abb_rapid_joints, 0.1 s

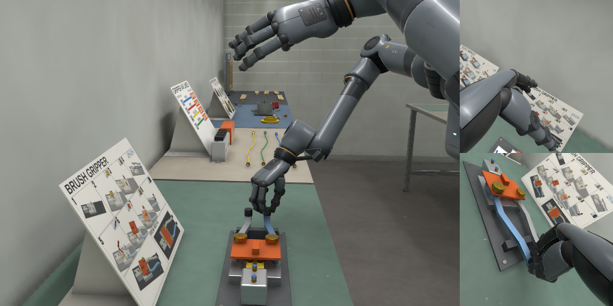R joints 65 95 -108 119 32 -9 52, 497 -311 69, 2 0 -100, 86 52 2, 12, tips 16 33 123, 25 61 124, 6 62 124, -14 43 56. L joints 77 57 -34 119 -127 88 -54, 540 2 500, 49 -68 -55, -80 -60 4, 96, tips 17 13 122, 29 -106 123, 6 -107 125, -18 -107 121. Torso joints 686. Base. Camera 599 853 505, 0 -97 -23, -100 0 0
T_ROB_R: MoveAbsJ [65.2,95.4,-108.4,119.3,31.9,-9.1,51.6], vmax, fine, tool0;
T_ROB_R: g_MoveTo 11.9;
T_ROB_R: Set_thumb [16.2,33.0,122.9];
T_ROB_R: Set_index [24.8,60.8,124.1];
T_ROB_R: Set_middle [5.6,62.1,124.0];
T_ROB_R: Set_ring [-13.6,42.8,56.2];
T_ROB_L: MoveAbsJ [76.8,57.4,-33.7,118.8,-126.9,88.4,-54.0], vmax, fine, tool0;
T_ROB_L: g_MoveTo 96.0;
T_ROB_L: Set_thumb [16.8,12.6,122.0];
T_ROB_L: Set_index [29.1,-106.0,123.5];
T_ROB_L: Set_middle [5.6,-106.9,124.6];
T_ROB_L: Set_ring [-18.0,-107.0,121.0];
Set_torso [685.8];
Set_base [0.0,0.0,0.0];

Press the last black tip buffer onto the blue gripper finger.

T_ROB_R: MoveAbsJ [66.7,95.1,-110.1,118.9,33.8,-8.1,50.0], vmax, fine, tool0;
T_ROB_R: g_MoveTo 0.0;
T_ROB_R: Set_thumb [20.1,59.5,112.1];
T_ROB_R: Set_index [23.8,48.5,119.8];
T_ROB_R: Set_middle [5.6,49.7,118.6];
T_ROB_R: Set_ring [-13.4,42.6,56.3];
